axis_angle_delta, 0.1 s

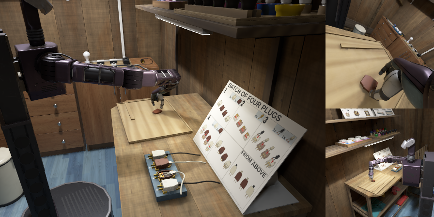R 541 -178 51, -1 0 -100, -25 97 1, 29, tips 13 11 105, 12 68 105, 5 37 62, -8 33 56, -18 33 50. Base. Camera -85 -1191 587, 49 76 -42, 83 -55 -2

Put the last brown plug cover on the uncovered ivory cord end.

position: 0.0 0.0 -0.9; rotation: -0.33 -0.91 -0.24 0.3; gripper: 2.9; thumb: 0.0 0.0 0.0; index: 0.0 -0.1 0.0; middle: 0.0 0.0 0.0; ring: 0.0 0.0 0.0; little: 0.0 0.0 0.0
base: 0.0 0.0 0.0
